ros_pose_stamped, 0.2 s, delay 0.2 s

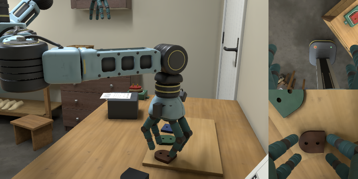R 315 -599 44, 0 0 -100, 30 -96 0, 43, tips 19 -31 130, 19 29 130, -19 29 131, -19 -28 130. L 527 156 385, 0 0 -100, 0 -100 0, 112, tips 19 66 131, 19 -66 131, -19 -66 131, -19 66 131. Base. Camera -64 -1004 335, 55 79 -25, 82 -57 0
right_pose: {position: {x: 0.3150, y: -0.5988, z: 0.0438}, orientation: {x: 0.989, y: 0.149, z: -0.002, w: 0.002}}
right_gripper: {position: 0.0430}
right_thumb: {thumb_x: 0.0187, thumb_y: -0.0306, thumb_z: 0.1305}
right_index: {index_x: 0.0186, index_y: 0.0286, index_z: 0.1304}
right_middle: {middle_x: -0.0186, middle_y: 0.0290, middle_z: 0.1307}
right_ring: {ring_x: -0.0186, ring_y: -0.0285, ring_z: 0.1304}
left_pose: {position: {x: 0.5274, y: 0.1560, z: 0.3853}, orientation: {x: -1.000, y: 0.000, z: 0.001, w: 0.000}}
left_gripper: {position: 0.1117}
left_thumb: {thumb_x: 0.0185, thumb_y: 0.0661, thumb_z: 0.1311}
left_index: {index_x: 0.0186, index_y: -0.0661, index_z: 0.1310}
left_middle: {middle_x: -0.0186, middle_y: -0.0661, middle_z: 0.1310}
left_ring: {ring_x: -0.0186, ring_y: 0.0661, ring_z: 0.1310}
base: {forward: 0.0000, left: 0.0000, turn_left: 0.000}

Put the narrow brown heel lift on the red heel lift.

right_pose: {position: {x: 0.3155, y: -0.5987, z: 0.0225}, orientation: {x: 0.989, y: 0.149, z: -0.001, w: 0.002}}
right_gripper: {position: 0.0492}
right_thumb: {thumb_x: 0.0187, thumb_y: -0.0328, thumb_z: 0.1305}
right_index: {index_x: 0.0186, index_y: 0.0328, index_z: 0.1306}
right_middle: {middle_x: -0.0186, middle_y: 0.0333, middle_z: 0.1309}
right_ring: {ring_x: -0.0186, ring_y: -0.0327, ring_z: 0.1306}
left_pose: {position: {x: 0.5274, y: 0.1560, z: 0.3856}, orientation: {x: -1.000, y: 0.000, z: 0.001, w: 0.000}}
base: {forward: -0.0002, left: 0.0001, turn_left: 0.000}
